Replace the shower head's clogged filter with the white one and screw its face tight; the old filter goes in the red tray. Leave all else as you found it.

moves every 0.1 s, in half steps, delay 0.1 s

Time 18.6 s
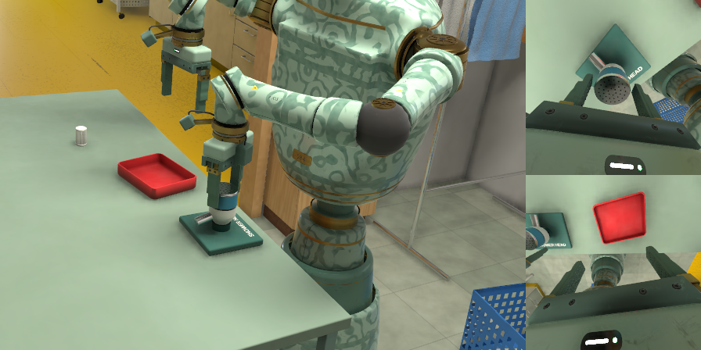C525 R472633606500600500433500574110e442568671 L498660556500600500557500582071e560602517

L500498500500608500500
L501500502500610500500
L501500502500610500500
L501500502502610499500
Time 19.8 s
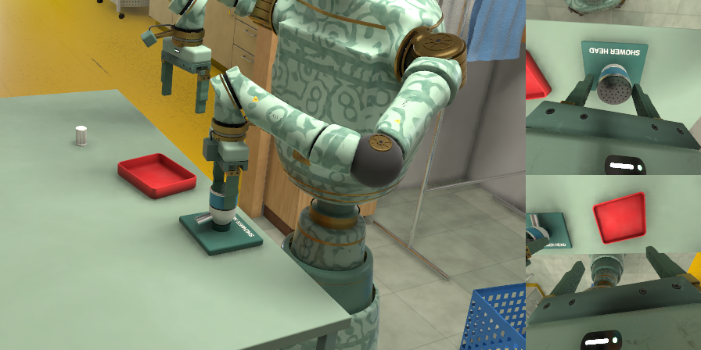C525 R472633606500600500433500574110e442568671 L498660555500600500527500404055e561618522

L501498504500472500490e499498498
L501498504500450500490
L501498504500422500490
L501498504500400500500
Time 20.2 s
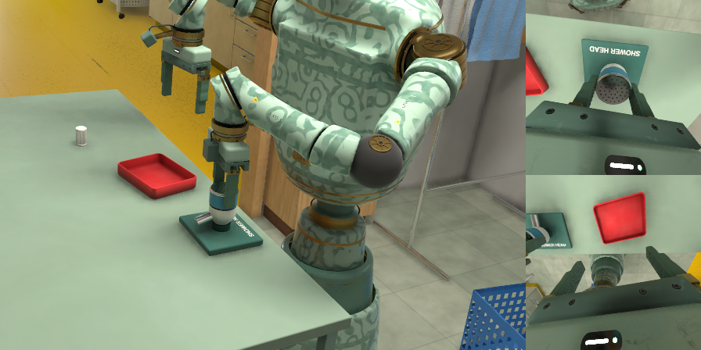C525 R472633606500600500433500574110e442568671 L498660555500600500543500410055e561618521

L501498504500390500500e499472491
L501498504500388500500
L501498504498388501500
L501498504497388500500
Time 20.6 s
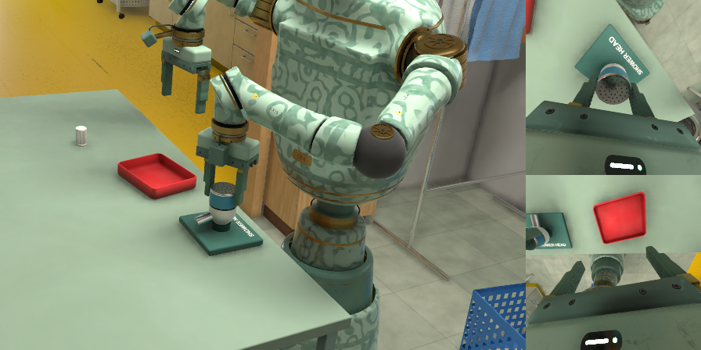C525 R472633606500600500433500574110e442568671 L498660555500600500596500473055e561610519

L501498504499388498500e496474495
L501498504500386500500
L501498504498386501500
L501498504499388498500
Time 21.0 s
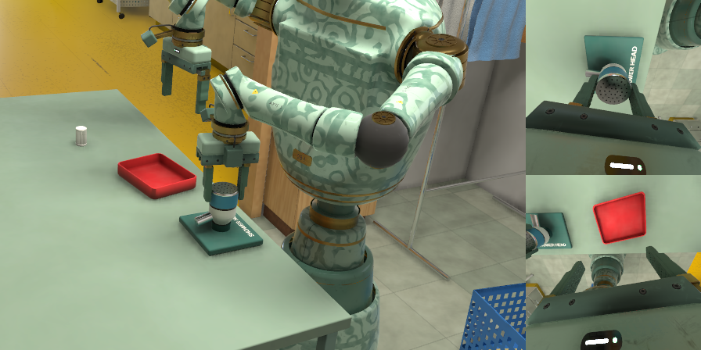C525 R472633606500600500433500574110e442568671 L498660555500600500586500550055e561605518

L501498504499388498500
L501498504497388500500
L501498504497388500500e493472500
L501498504497388500500
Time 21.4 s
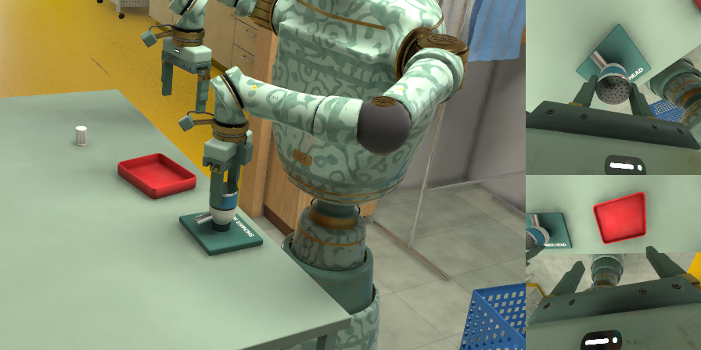C525 R472633606500600500433500574110e442568671 L498660555500600500525500597055e560598517

L501498504497388500500
L500498503497386500500
L500498503497386500500
L500498503497388500500e489472505
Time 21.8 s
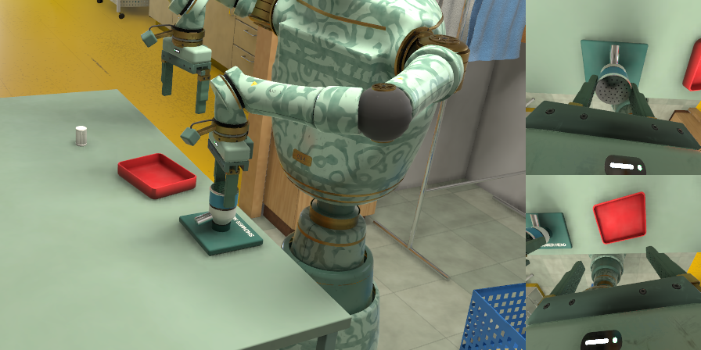C525 R472633606500600500433500574110e442568671 L498660555499600501447499585055e559592517

L500498503496388498500
L500498503498392497500
L500498503498410497500
L502498503498432497500
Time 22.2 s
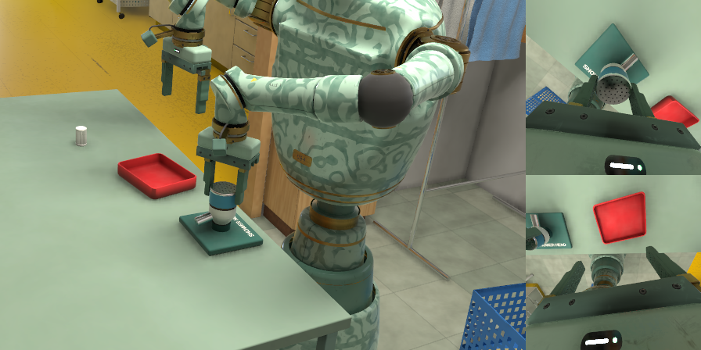C525 R472633606500600500433500574110e442568671 L498660555499600501403499525055e558587518

L502498503498462497500
hold
hold
L501498502500500500500
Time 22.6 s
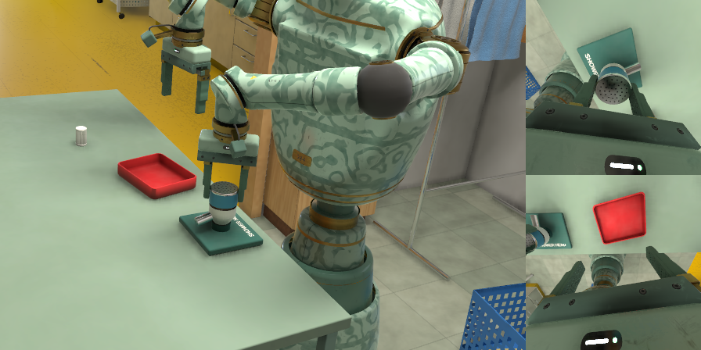C525 R472633606500600500433500574110e442568671 L498660555499600500400499503055e558585518

hold
hold
hold
L501498502500500500500
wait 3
L501498502500500500516
L501498502499504498500
L501498502500510497500
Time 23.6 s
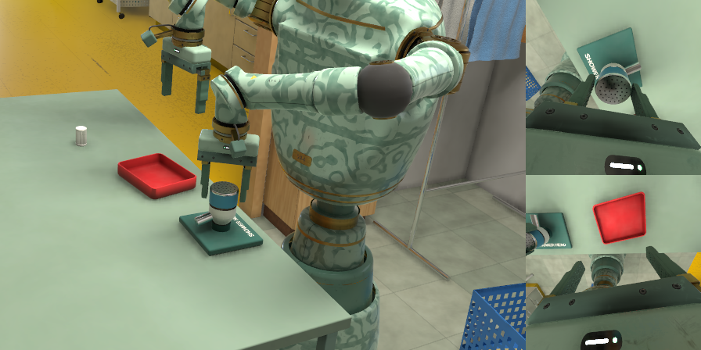C525 R472633606500600500433500575110e442568671 L498660556499600500400499504071e558585518

L501500502500526497500
L501500502500548500500
L501500502500576500500
L500498500500596500500
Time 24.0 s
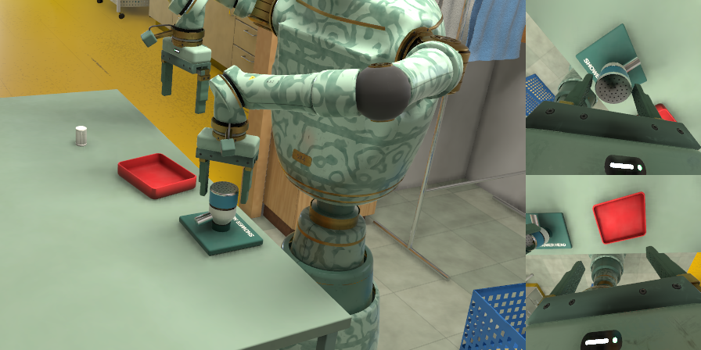C525 R472633606500600500433500574110e442568671 L498660556500600500407500538071e558588518

L500498500500606500500
L500500500500610500500
L503500500502610499500
L501500502502610499500
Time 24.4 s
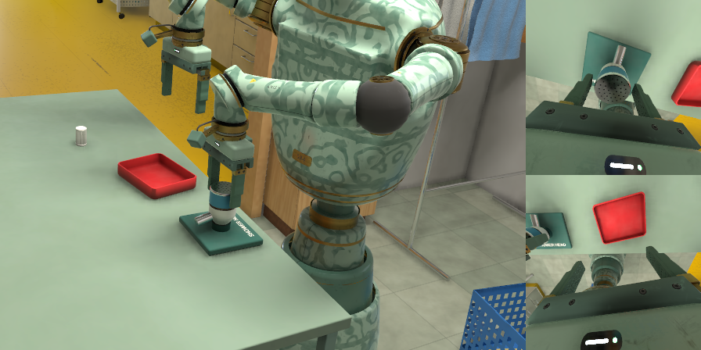C525 R472633606500600500433500574110e442568671 L498660556500600500461500592071e559593517

L500500500500610500500
L500500500501608502500e507538500
L501500502502608499500
L501500502502610499500
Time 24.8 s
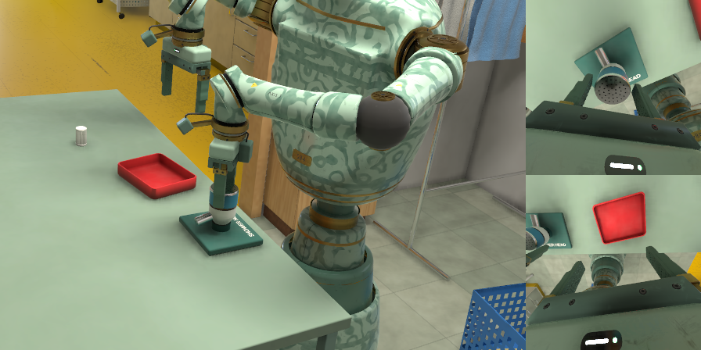C525 R472633606500600500433500574110e442568671 L498660556500600500539500592071e560600517

L500500500500610500500
L500498500501610502500
L500498500500610500500
L501500502500608500500
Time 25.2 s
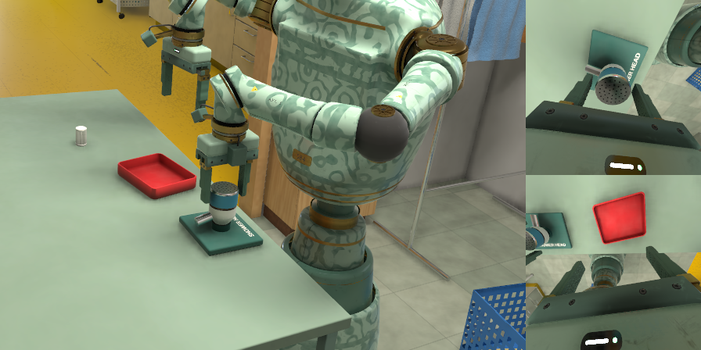C525 R472633606500600500433500574110e442568671 L498660556500600500589500545071e560604518

L501500502500608500500e502532506
L501500502500610500500
L500500500502610499500
L500500500502610499500
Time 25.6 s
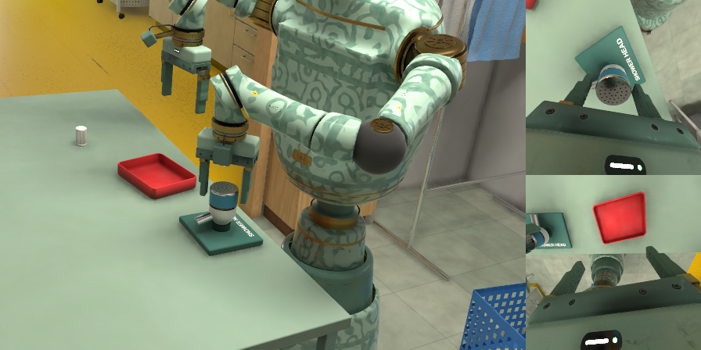C525 R472633606500600500433500574110e442568671 L498660556500600500591500458071e561612519

L501498502501608502500
L501498502501606502500e503534510
L502500499500588500500
L500500500500562500460
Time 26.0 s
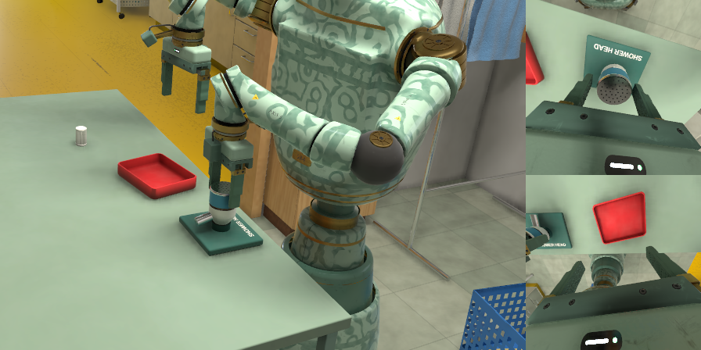C525 R472633606500600500433500574110e442568671 L498660556500600500539500408071e561618521

L500500500500528500460
L501500504500498500460
L501500504500472500490
L501500504500450500490
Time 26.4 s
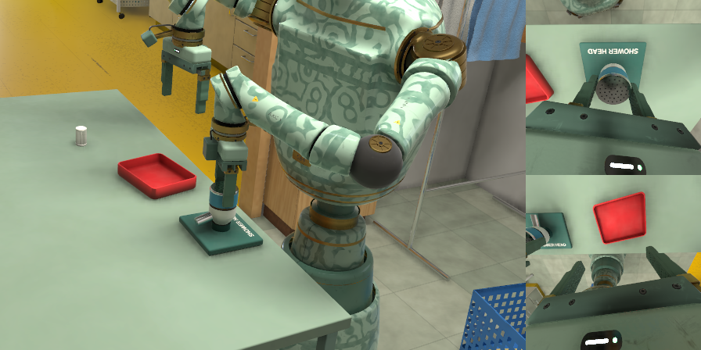C525 R472633606500600500433500574110e442568671 L498660555500600500534500406055e561618521

L502500503500422500490
L502498503500400500500e499476491
L502498503500390500500
L501498504497390500500
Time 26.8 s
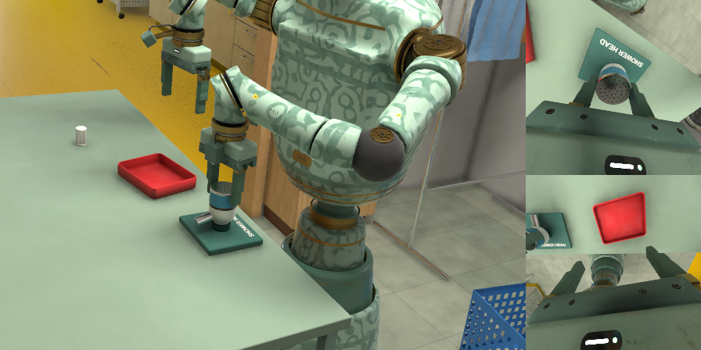C525 R472633606500600500433500575110e442568671 L498660555500600501584501446055e561613519

L501498504497388500500
L501498504497388500500e496472495
L502498503499388498500
L502498503499388498500
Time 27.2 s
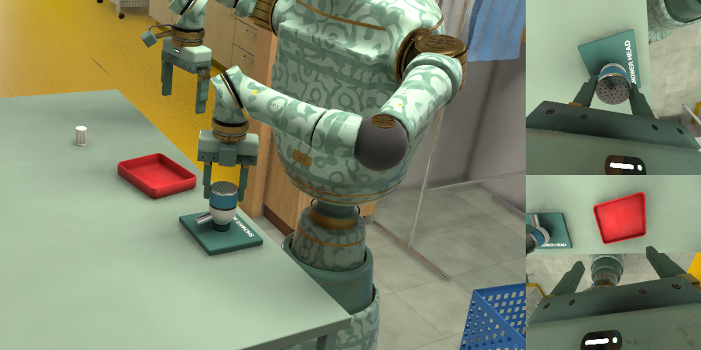C525 R472633606500600500433500574110e442568671 L498660555500600500597500522055e561607518

L502498503499388498500
L501498504499388498500
L501498504497388500500e494474499
L501498504497388500500
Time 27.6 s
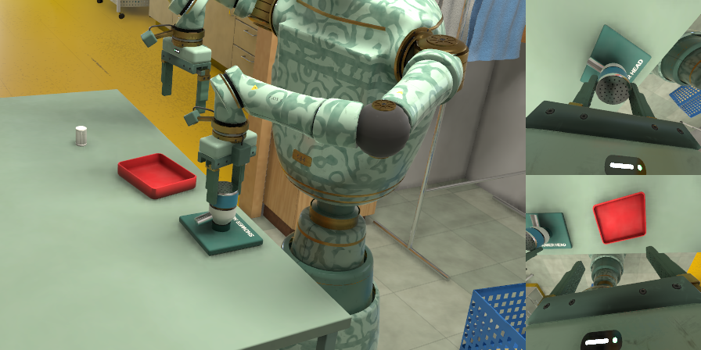C525 R472633606500600500433500574110e442568671 L498660555500600500552500585055e560601517

L501498504497388500500
L502498503497388500500
L502498503497388500500
L502496503497388500500
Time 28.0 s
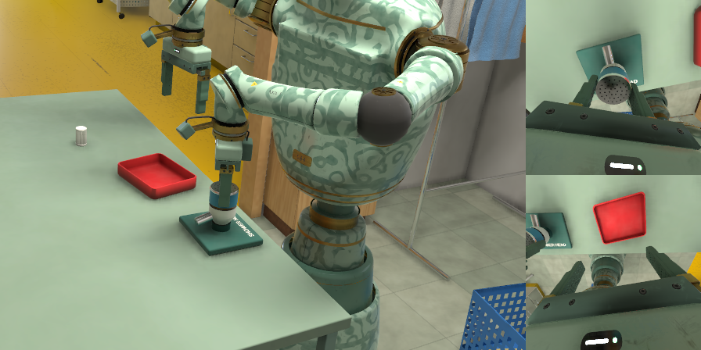C525 R472633606500600500433500574110e442568671 L498660555500600501475499597055e560595517

L501496504497388500500
L501494504497388500500
L501494504498388497500e492468506
L502492503498390497500
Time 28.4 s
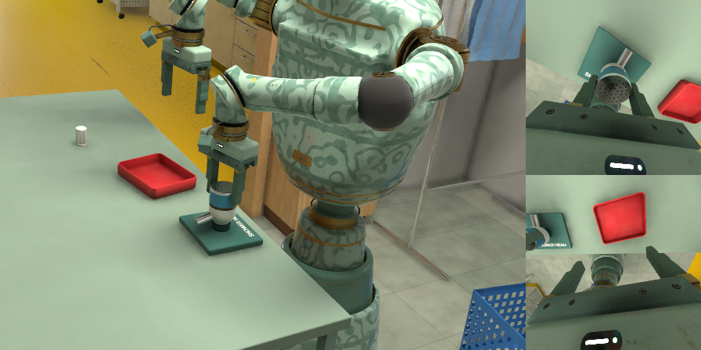C525 R472633606500600500433500574110e442568671 L498660555499600501419499558055e559590517

L502492503498410497500
L502490503498434497500
L501494502499464498500
L501498502500486500500
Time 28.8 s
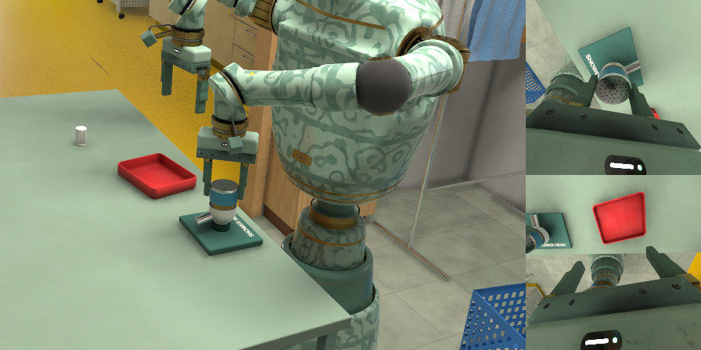C525 R472633606500600500433500575110e442568671 L498659556501600500400501503055e557584519

hold
hold
L501486502
L501472502
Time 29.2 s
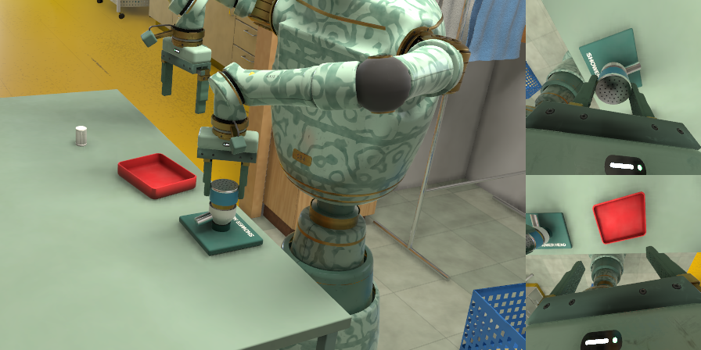C525 R472633606500600500433500574110e442568671 L498658556501600500400501502055e557583519

L501458502
R502498499500500500460 L499448496
R506500488500500500460 L490448470
R514502475500500500460 L480454443
